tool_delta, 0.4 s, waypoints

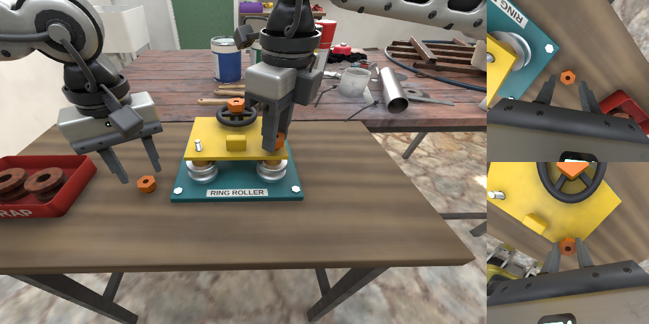R 53 198 270, 0 100 0, 61 0 79, 29. L -180 246 244, 0 100 0, -86 0 -50, 44. Base. Head 0 43. Camera 1100, 0 68 73, 100 0 0

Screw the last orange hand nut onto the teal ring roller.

R500500500500500521471 L500500506 B500500500
